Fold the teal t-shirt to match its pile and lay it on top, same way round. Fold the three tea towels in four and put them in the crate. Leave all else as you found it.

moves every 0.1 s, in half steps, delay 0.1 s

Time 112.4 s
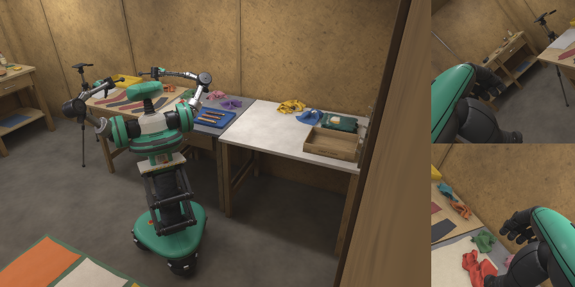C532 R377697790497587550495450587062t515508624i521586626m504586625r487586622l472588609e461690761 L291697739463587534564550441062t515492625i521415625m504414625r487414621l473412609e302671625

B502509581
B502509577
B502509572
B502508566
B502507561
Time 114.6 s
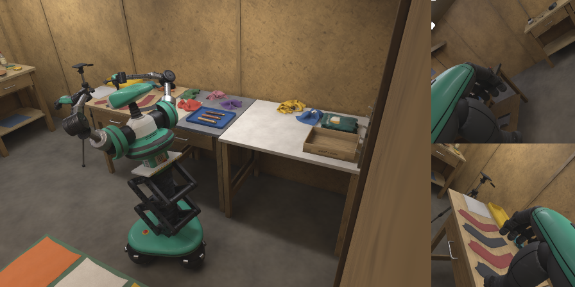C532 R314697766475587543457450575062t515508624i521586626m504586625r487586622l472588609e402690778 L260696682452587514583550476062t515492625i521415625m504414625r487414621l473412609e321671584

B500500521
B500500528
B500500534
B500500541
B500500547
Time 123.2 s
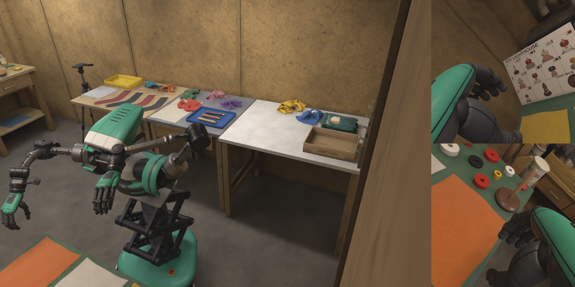C532 R270749501507600498473500404047t515516624i521578625m504578625r487579622l472580609e254719607 L385696464495587450509550586062t515492625i521415625m504414625r487414621l473412609e470671541

hold
hold
hold
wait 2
L506498497501500501500
L513498493503498506500
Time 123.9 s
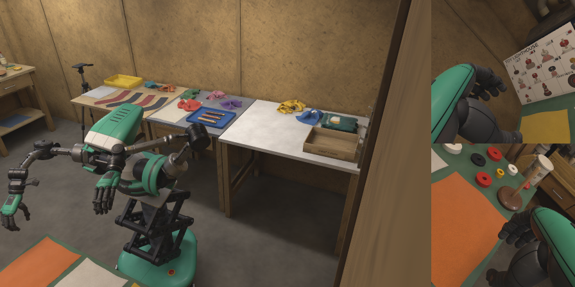C532 R269749501507600498473500404047t515516624i521578625m504578625r487579622l472580609e254719607 L385696464495587450509550586062t515492625i521415625m504414625r487414621l473412609e470671541

L524498487506496508500
L534498483506494511500
L542500477509494514500
L548506474511494517500
L552514470516494518500e542556472
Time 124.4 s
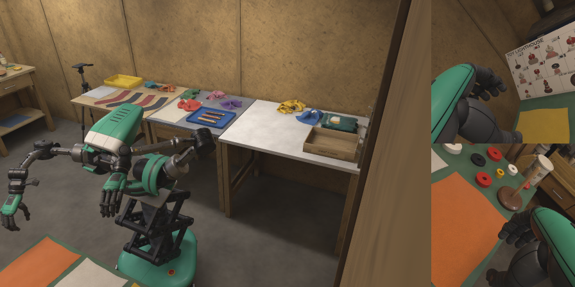C532 R269749501507600498473500404047t515516624i521578625m504578625r487579622l472580609e254719607 L394697460487589456500544590062t515492625i521415625m504414625r487414621l473412609e478679538

L552522467517496520500e542564466
L549532465521496521500e541572462
Re501492501 L542542466523498523500e538578459
L532556467527502521500e532586450
L517566469527508521500e524592445
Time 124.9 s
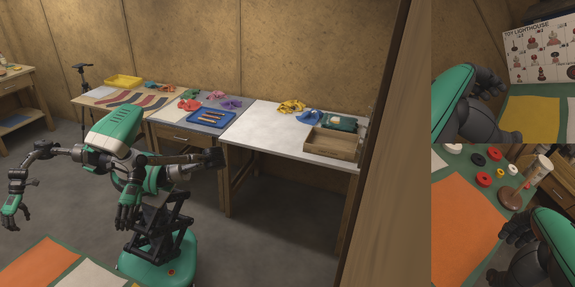C532 R269749501507600498473500404047t515516624i521578625m504578625r487579622l472580609e254719607 L404706452470591473492526596062t515492625i521415625m504414625r487414621l473412609e488698528

L500576472530510521500e513594439
L480580475530514518500e500598432
L460580477528518517500e486598426
L441578483525522514500e470594422
L422570487521522510500e457586418
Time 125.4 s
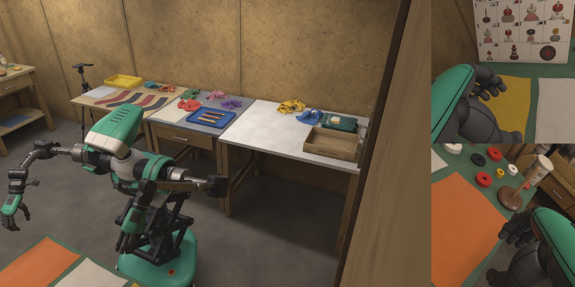C532 R269749501507600498473500404047t515516624i521578625m504578625r487579622l472580609e254719607 L397726446453588502504500600062t515492625i521415625m504414625r487414621l473412609e487722510

L405564493518524507500e439576417
L387552500511524503500e425562417
L376548509508526500500e416550422
L367540520503526497500e404536427
L366532533499528493500e397522434
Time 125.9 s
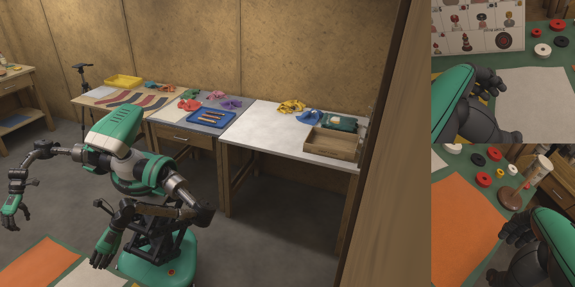C532 R269749501507600498473500404047t515516624i521578625m504578625r487579622l472580609e254719607 L369740448454586522526489596062t515492625i521415625m504414625r487414621l473412609e467738489

L367524543494528489500e397508442
L373520551490528484500e394494451
L379516557486526483500e394486459
L388514561483526483500e398478469
L401512560482524484500e407474478
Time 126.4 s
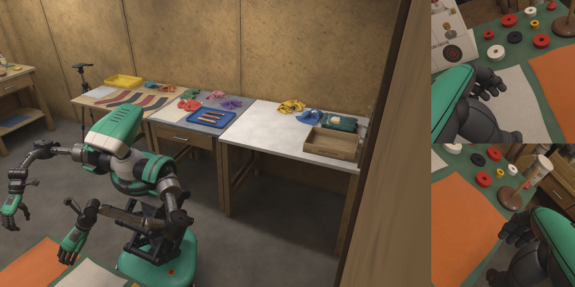C532 R269749501507600498473500404047t515516624i521578625m504578625r487579622l472580609e254719607 L337745461473593523547492588062t515492625i521415625m504414625r487414621l473412609e440736477

L414510558480520483500e415470486
L428508553479518485500e422470493
L439506550480516486500e434472499
L451508541483512489500e442476502
L460506534484510490500e455478503
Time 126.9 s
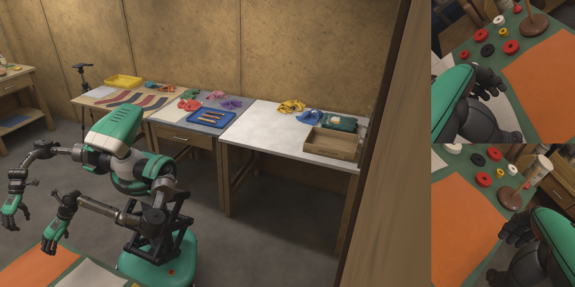C532 R269749501507600498473500404047t515516624i521578625m504578625r487579622l472580609e254718607 L320748473489599510560498580062t515492625i521415625m504414625r487414621l473412609e420729475

L472504526487508493500e466482503
L482502518490506496500e475486503
L490500510494504497500
L496500504
hold
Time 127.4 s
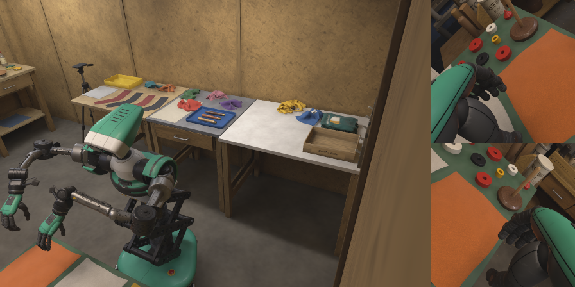C532 R269749501507600498473500404047t515516624i521578625m504578625r487579622l472580609e254719607 L315749477494600503564501577062t515492625i521415625m504414625r487414621l473412609e414726476

hold
R496508490500504500500 L497508489500496500500t500497499i500505500m500505500r500505500l500504500
R487520479500508500500 L491518475499494501500
R480534466500512500500 L484534459499492501500t500496500i500505500m500505500r500505500l500504500
R476544459499516501500 L481544451500490500500t500495500i500504500m500505500r500505500l500504500
R476550459499516501500 L481550451500490500500t500496500i500502500m500501500
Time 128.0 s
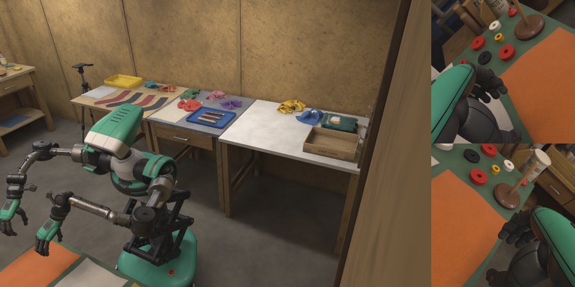C532 R266755495506600497466500406047t515516624i521578625m504578625r487578622l472580609e254719602 L312755470493600503559502580052t515488624i521420625m504420625r487419621l473417610e413729476

R479552465499514501500 L484550456499492501500t500487499i500507500m500503500r500502500
R482552470499512501500 L489552463499492501500t499500500i500501500m499500500
R484554476499510501500 L490554470499494501500t500491499i500506499m500504499e496518501
R489556483499508501500 L493556479499496501500t500504500i500498500m500501500e499518501
R494558489 L494556486499496501500e500520503
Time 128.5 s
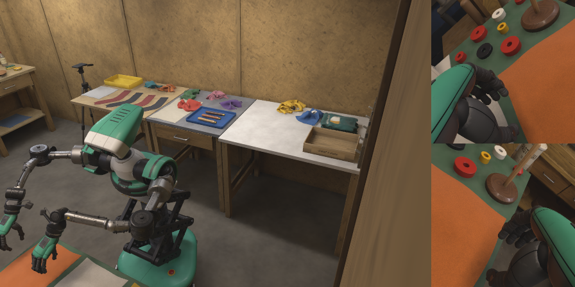C532 R261769487505600496457499410047t515516624i521578625m504578625r487578622l472580609e254722596 L309769460493600502555502584039t515479624i521426625m504423625r487422621l473419610e412734476

R497560494 L497556494t500505501
R500560500500502500500 L500556500m500499500
R501552501 L501548501
R500538500 L500536500
R500520500 L500520500
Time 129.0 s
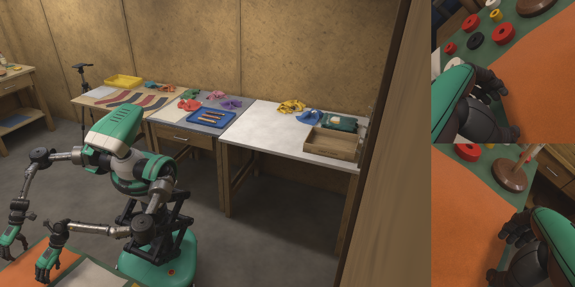C532 R261782486505600496455499410047t515516624i521578625m504578625r487578622l472580609e254726594 L309782459493600502554503584046t515484625i521423625m504422625r487422621l473419610e412740477

hold
R501498501
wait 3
R500500500 L500500500
R500504500 L500502500
R500506500 L500506500
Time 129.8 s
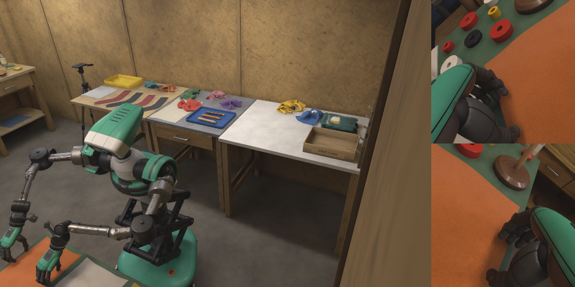C532 R261783486505600496455499410047t515516624i521578625m504578625r487578622l472580609e254726594 L309783460492600501554503584046t515484625i521423625m504422625r487422621l473419610e412740477

R501506501 L501508501
R500506500 L501506501
R500506500 L500506500
R500506500 L500506500
R501508501 L500506500
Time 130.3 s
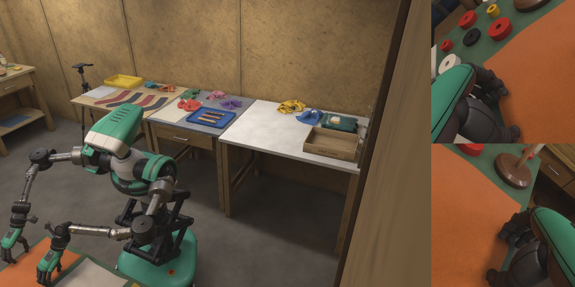C532 R261785486505600496455499410047t515516624i521578625m504578625r487578622l472580609e254727594 L309785459492600501554503584046t515484625i521423625m504422625r487422621l473419610e412741477

R501508501 L500506500
R501506501 L500506500
R500508500 L501506501
Rm500499500
L500506500
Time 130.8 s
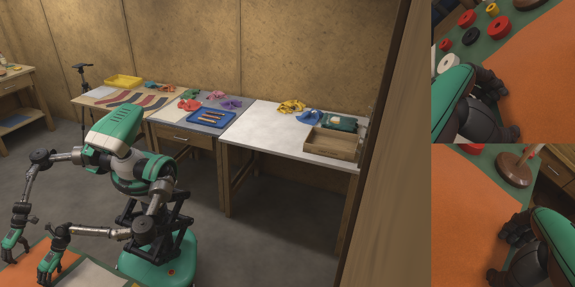C532 R261786486505600495455498411047t515516624i521578625m504578625r487578622l472580609e254727594 L309785460492600501554503584046t515483625i521423625m504422625r487422621l473419610e412742477

Lt500501500
hold
Rt500505500i500495500m500495500r500495500l500496500 Lt500495500i500505500m500505500r500505500l500503500
L500506500501500499500
Rr500494500l500496500 Li500505500r500505500l500503500
Rt500505500i500496500m500495500r500494500l500496500 L500506497501500499500t500495500i500505500m500505500r500505500l500503500
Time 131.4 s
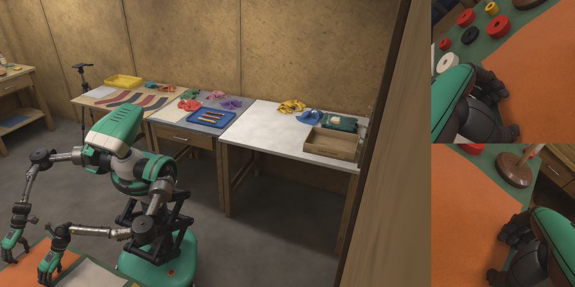C532 R261786486505600496455498410042t515517624i521573625m504575625r487574622l472577609e254727594 L309785460493600503554502584040t515482625i521427625m504426625r487426621l473422610e412742478

Rt500505500i500496500m500495500r500494500l500496500 Lt500495500i500505500r500505500l500503500
Ri500496500r500494500l500496500 Lt500494500i500505500r500505500l500504500
R499508501t500506500i500496500m500495500r500494500l500495500 L499508499t500494500i500505500m500505500r500505500l500504500
Rt500507500i500496500m500495500r500494500l500495500 Lt500493499i500505500m500505500r500505500l500504500
Ri500496500m500495500r500494500l500495500 Lt500493499i500505500m500505500r500505500l500504500
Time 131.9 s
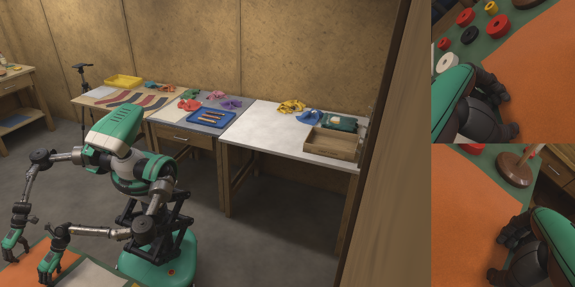C532 R261786487505600496455498410035t515518625i521567625m504569625r487564622l472570609e254727594 L309785460493600503554501584031t515479625i521435625m504432625r487434621l472428610e412742478

Rt500507499i500496500m500495500r500494500l500495500 Lt500492499i500505500m500505500r500505500l500504500
Rt500508499i500496500m500495500r500494500l500494500 Li500505500r500505500l500505500
Rt500509499i500496500m500495500r500494500l500494500 Lt500495500i500505500m500505500r500505500l500505500
Ri500495500m500495500r500494499l501494500 Lt500496500i500505500r500505500l500506500
Rt500506500i500495500m500495500r500494499l501494500 Lt500495500i500506500m500505500r500505500l500506500
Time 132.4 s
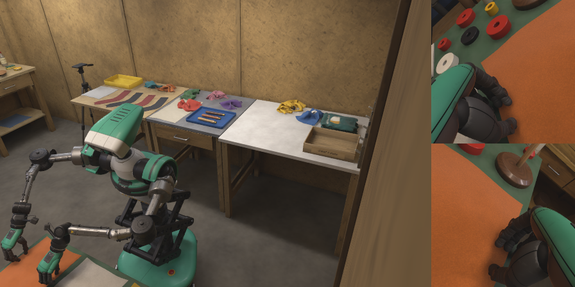C532 R261786486505600495456498410021t515526624i521561625m504563625r487555622l472561610e254727594 L309785459493600502554502584018t515472625i521442626m504435625r487441622l472435610e412742477

Rt500505500i500495500m500495500l500494500 Lt500494500i500506500m500505500r500505500l500506500
Rt500505500i500495500m500495500l500494500 Lt500495500i500506500m500505500r500505500l500506500
Rt500505500i500495500m500494500 Lt500495500m500506500r500505500l500506500
Rt500505500i500495500 Lt500495500l500506500
Rt500505500i500495500m500494499 Lt500495500m500506500l500505500
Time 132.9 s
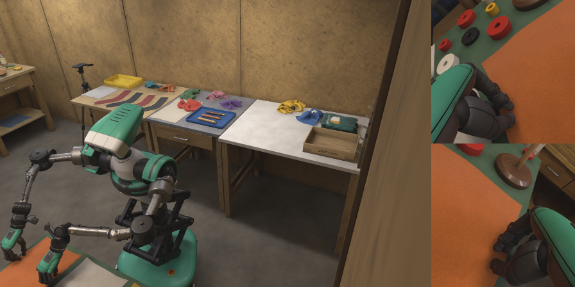C532 R261786486505600495456497410009t515533624i521554626m504561626r487551621l472554610e254727594 L308785459493600502554502584006t515464625i521449626m504437626r487449622l472444610e411741477

Rt500505500m500493499 Lt500495500m500507499
Rt500505500m500493499 Lt500495500m500507499
Rt500505500 Lt500495500m500508499
Rt500505500m500494500 Lm500507499
Rt500495500i500509500m500503499r500508500l499509500 Lt500505499i500493499m500502499r500493500l500492500
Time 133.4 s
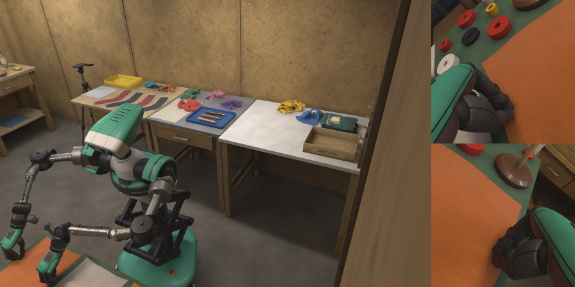C532 R261786486505600495456497410000t515539625i521551626m504556626r487551621l472553610e254727594 L308785459493600502554502584000t515459625i521448626m504441626r487449622l472447610e412741477

R503510503t500489500i500513500m500507499r500510500l501511500 L501510504t500511499i500488500m500495499r501490500l500488500
Rt500483500i500518500m500516500r500515501l500518500 Lt500516500i500483500m500489499r500486500l499483500
R503510500t500475500i500519500m501521499r500516501l501517500 L499510504t500521500i500481500m500482499r500485500l500484500
Rt500468499i500523499m501526498r500517501l500513500 Lt500528500i500479500m500477499r500483500l500485500
R503510500t500464498i500524499m501529498r500520500l500520499 Lt500534498i500479499m500474498r500480500l500481499
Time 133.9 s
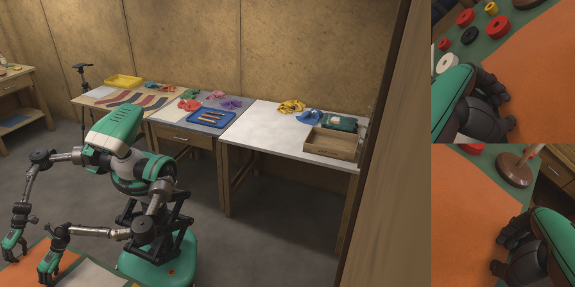C532 R261786486505600495455498411038t515523623i521574626m505577624r487572622l473575610e254727594 L308786460493600502554502584033t515475624i521427626m504425624r487430622l472426610e411742478

Rt501461496i500525498m500522500r500523499l500519497 Lt501537497i500472498m500472498r500478500l500483499
R503510503501500499500t502460494i500517500m499514502r500520500l500519495 L499510504t501540494i500477498m500482500r500483501l501484497
R503510503t502466491i500514500m499511502r500521499l500513494 Lt501537492i500485500m500489502r500482500l501487495
R501510501t500490498i500509500m499511502r500512500 Lt502521494i500494501m500494502r500484500l501489495
Rt499508504m500512501r500508499l499508496 L497510500t499497502m501494502r501485499
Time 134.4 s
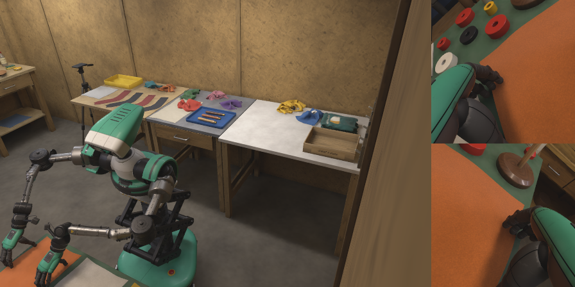C532 R262786486505600495455498410096t516473616i521604625m504599625r487603622l473599605e254727594 L308786460493600502553502585096t517523619i521396625m503399624r487401622l473403606e411742478

R499512496t499514506r500504500l499506497 L496512499t498491504i500498499m501492501r500492499l500493497
R499514496m500512500 Lt498488505m502490501l499496498
Rt500505502m501512499r500501500 L496512499m502489501
R500514497m501512499 L494514497m502489500
L494514497
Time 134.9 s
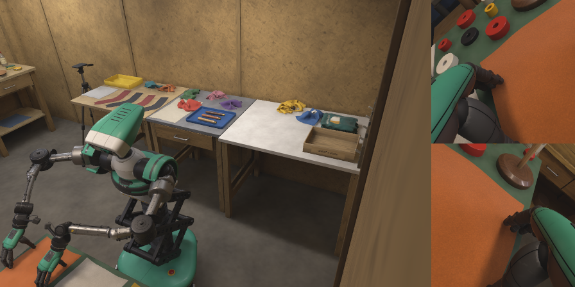C532 R262786486504600494455497411096t515487623i521606624m504608625r487607622l472604602e254728594 L308785461493600501553503585096t515513623i521398625m503394626r487393621l472396603e411742478

R499512496m501507499 Lm502492499
R499512496t500501500m501505499 L496512499
R500512494
Rm501502500 L496512499m503494499
Rm501501500 Lm502497499
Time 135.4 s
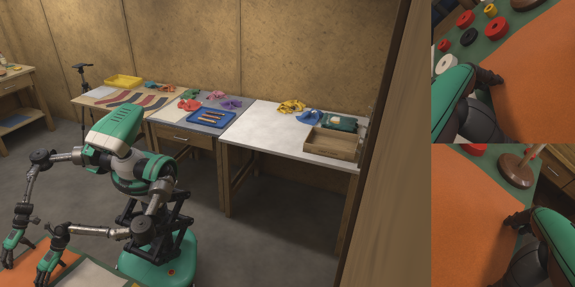C532 R263786486504600494455497411096t515487622i521606624m503611625r487607622l472604602e254728593 L307786461493600501553503585096t515513623i521398625m504389625r487393621l471396602e410742478

Rt500502501 L497512497m502498499
R500512497m502500500 Lm502500500
Rm502499501 Lm502500500
Rm502498501 Lt501499501m502501501
Rt501502501 L499512499
Rm502497501 Lm501502501
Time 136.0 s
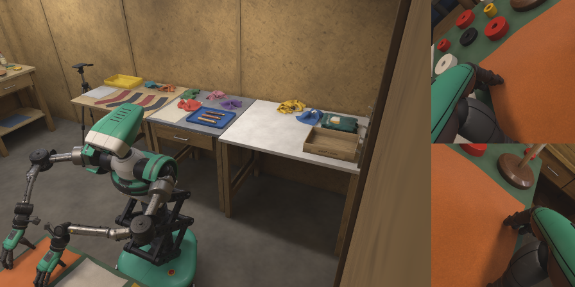C532 R263786486504600494455497411096t515487623i521606624m503610625r487607622l472604602e254728593 L307786461493600501553503585096t515513623i521398625m504390625r487393621l471396602e410742478

Rm502496501 Lt500498501m501503501
Rt501503501
Rm502495501 Lm501504501
R501514499m502495502
Rm502494502 Lm501505501
R501512499m502493502 Lm501506501
L497514500
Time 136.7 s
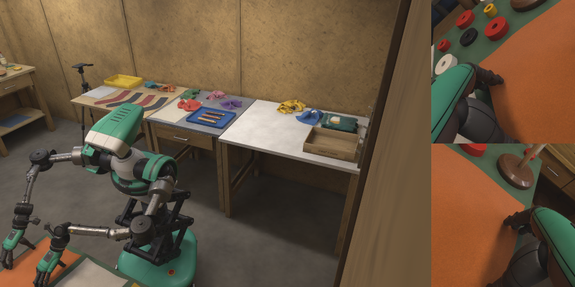C532 R263786486504600494455497411096t515487623i521606624m504609625r487607622l472604602e254728593 L307786460493600501553503585096t515513623i521398625m504390624r487393621l471396602e410742478

Rm502492502 Lt500497501m501507502
L499512501m501507502
Rt500504501m502492502 Lm501507502
Rm503491502 Lm501508502
hold
Rm503491502 Lt501496501m501509502
Rm502490502
R504504501t500511502i500495501m501490501r500494500l500496502 L500504503t500494502i500503500m500510501r500506500l501504502
R504488501t500516501i500489501m500486500r500489500l501492504 L500486503t500489502i500509500m500514501r500512500l501508504
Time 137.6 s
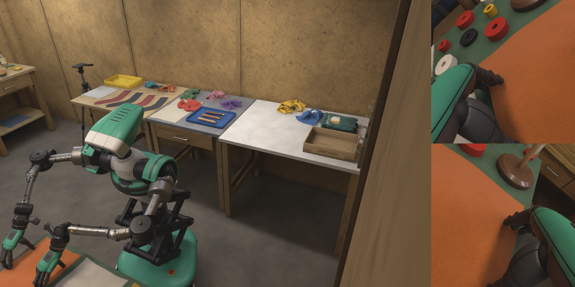C532 R263786486504600494455497411096t515490623i521605625m504607625r487605622l472604603e254728593 L307786460493600501553503585096t515511623i521399626m504392625r487394621l472397603e410742478

R503464503t500515501i500488501r500488500 L500462503t500485501r500513500l501508504
R501436504t500511500i500488500m499489500r500488500l500495503 L503436503t500488500i500505498m500512500r500512500l500506503
R504424504t500511500i500489500m500489500r500488500l500495502 L504426504t500491499i500506499m500512500r500513500l500507503
R507428501t500507500i500489500m500488500r500488500l500493503 L507428504t500490500i500511500m500512500r500513500l500509503
R511436497t500506500i500489500m500488500r500489500l500489502 L510436501500502500500t500493500i500513500m500512500r500511500l500511502
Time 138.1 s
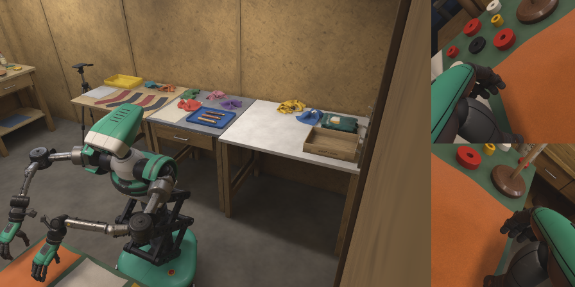C532 R263772486505600496455498411059t515511625i521585626m504586625r487586622l473591608e254724594 L308772461493600503554501584065t515493624i521413625m504414625r487415621l472409609e410737477

R517438494t500504500i500495500m500495500r500495500l500489501 L514438494t500495500i500505500m500505500r500505500l500508501e513468493
R523438491500498500500i500496500m500495500r500496500l500496500e503476489 L521440490501504501500t500496500i500505500m500505500r500503500
R528438489499498499500t500503500l500496500e504474484 L528440489l500503500
R535438484499498499500t500504500i500496500e507472473 L535438487501504501500t500496500
R542444480t501516498i500490499m500495499 L541444484500506500500t500494500i500503500m500502500
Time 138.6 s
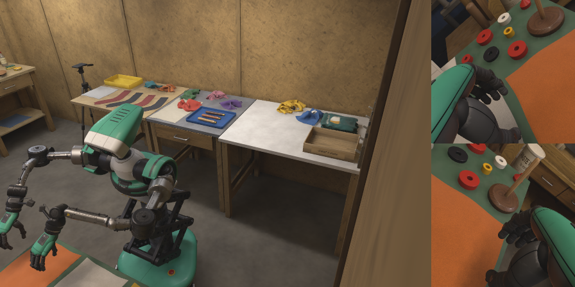C532 R269757484506600495456498410047t515516625i521578626m504578625r487579622l473581610e255719591 L314756459492600503556502583049t515486624i521422626m504422625r488421621l472419610e415730476

R548444477499498499500t499500500i500500499m500499500 L545444480500506503500t501483498i500509499m500505499
R552444473t500497500i500503500m500501500 L549446476500506503500t500499500i501500500m499500500
R558448473497498497500 L556448474501508501500m500499500
R565450469497496497500t500496500m500501500 L562450472501508501500i500495500
R568452466e521470450 L566454470500510503500
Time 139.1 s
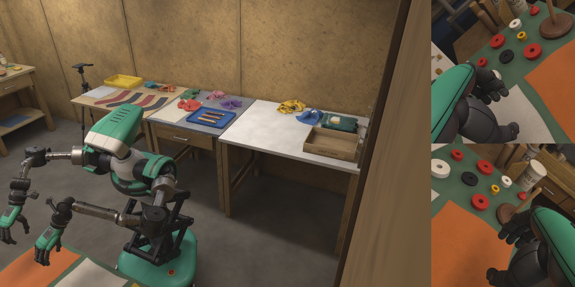C532 R283743477508599494458497409046t515517624i521578625m504578625r487578622l473580610e258713581 L327742453491599504561503579044t515482624i521423625m504423625r488421621l472419610e427726475

R575454462497498500500e525468449 L571456466500510503500t500502500
R580460459496498499500e530470445 L576460463501510504500
R585460457494496497500e535474442 L580460459501510504500
R589466456497496497500e541476436 L585466457501512504500
R593468452496496499500e549474433 L590470455501512504500
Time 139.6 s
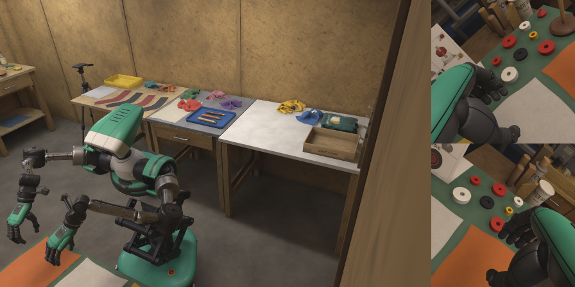C532 R304733467509599491460496408047t515516624i521578625m504578625r487578622l473580610e266706566 L346732444487599505568505573046t515484624i521423625m504423625r488421621l472419610e443726477

R588474455496496499500 L583474459500510503500
R572482464496498499500 L568484466500508503500
R545486477497498497500 L542486477500506503500
R520494491
L503500500
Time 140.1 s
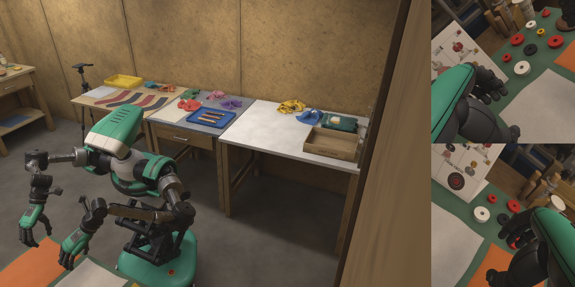C532 R319728459511599489462494408047t515516624i521578625m504578625r487578622l473580610e275702555 L361728436485599506572507569046t515484624i521423625m504423625r488421621l472419610e452727480

hold
L500500500
hold
R500500500
L500500500
hold
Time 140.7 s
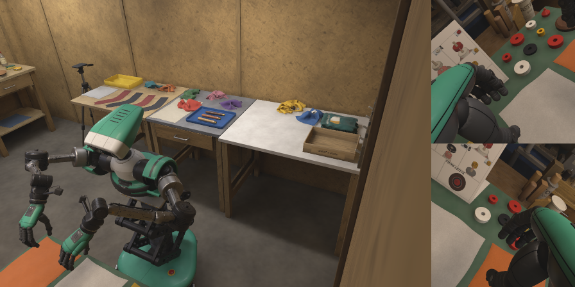C532 R319728459511599489462494408047t515516624i521578625m504578625r487578622l473580610e275702555 L361728436485599506572507569046t515484624i521423625m504423625r488421621l472419610e452727480

hold
B500501502
B500502506
B500504513
B500506521
B500508528
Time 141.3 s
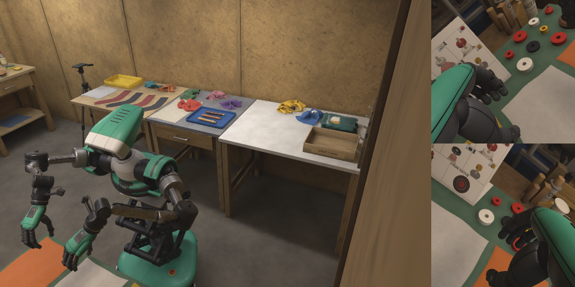C532 R325728456511599489465494406047t515516624i521578625m504578625r487578622l473580610e278702551 L367728435485599505570507571046t515484624i521423625m504423625r488421621l472419610e457727482

B500510535
B500512543
B500514550
B500516555
B500517561
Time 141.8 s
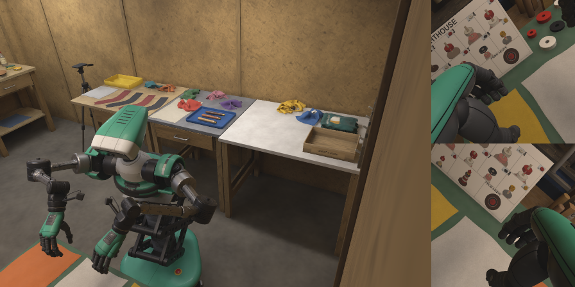C532 R353728445513599491480494402047t515516624i521578625m504578625r487578622l473580610e291702532 L398728431484599503558507581046t515484624i521423625m504423625r488421621l472419610e479727491

B500519567
B500520572
B499522575
B499523580
L501498501 B499524583
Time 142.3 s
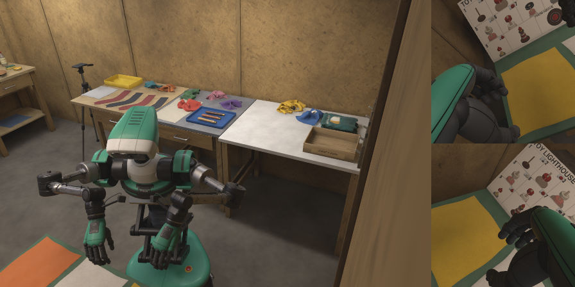C532 R401728438515599495506494400047t515516624i521578625m504578625r487578622l473580610e320702506 L448728435484599499535507593046t515484624i521423625m504423625r488421621l472419610e511727514

B499524586
B499525588
B499526590
B499526590
B499526590
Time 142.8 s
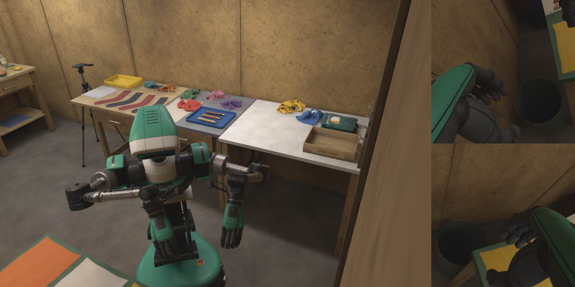C532 R460728445515599500536494407047t515516624i521578625m504578625r487578622l473580610e362702485 L506728458485599494505507600046t515484624i521423625m504423625r488421621l472419610e541727552

B499526590
B499525589
B499525587
B499524585
B499524582
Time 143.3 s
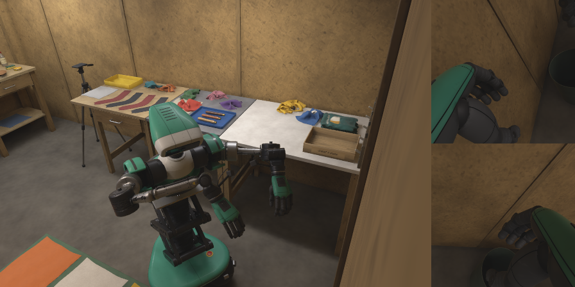C532 R514728471515599504563494423047t515516624i521578625m504578625r487578622l473580610e408702478 L554728497488599490474507596046t515484624i521423625m504423625r488421621l472419610e558727598

B499522579
B499521574
B499520569
B500519564
B500517559
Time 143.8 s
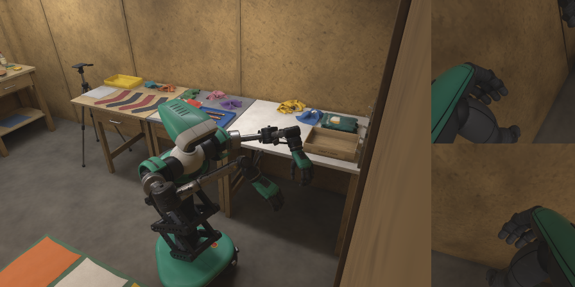C532 R551728504513599508581494441047t515516624i521578625m504578625r487578622l473580610e446702484 L583728539491599487450507587046t515484624i521423625m504423625r488421621l472419610e561727638

B500515553
B500513547
B500511540
B500509533
B500507525
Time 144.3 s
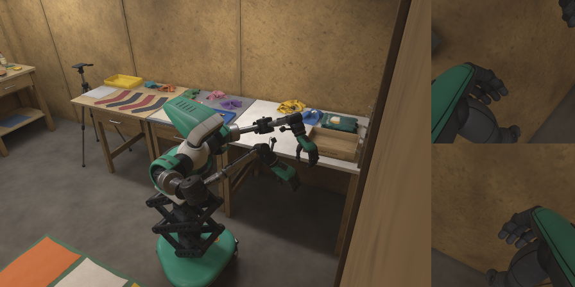C532 R569728528512599510589494455047t515516624i521578625m504578625r487578622l473580610e469702492 L595728568493599485437507578046t515484624i521423625m504423625r488421621l472419610e558727662

B500505518
B500503511
B501502505
B503501506
B506501511
